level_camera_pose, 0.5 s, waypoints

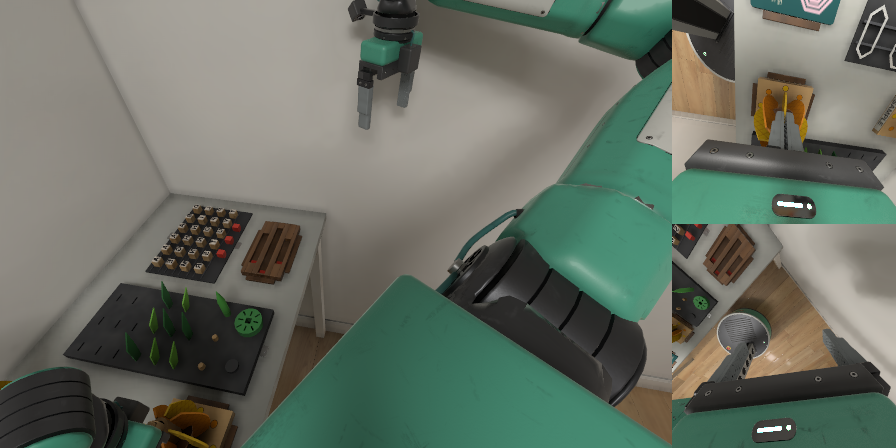R 91 252 547, 0 100 0, 67 0 74, 110. L -266 532 66, 0 100 1, -98 0 18, 2. Base. Camera 655, 0 71 70, 100 0 0
R523563387500600500567500574110 L434633266500600501402500518002 B500500500

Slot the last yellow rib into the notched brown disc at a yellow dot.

L434634266500600501402500518000
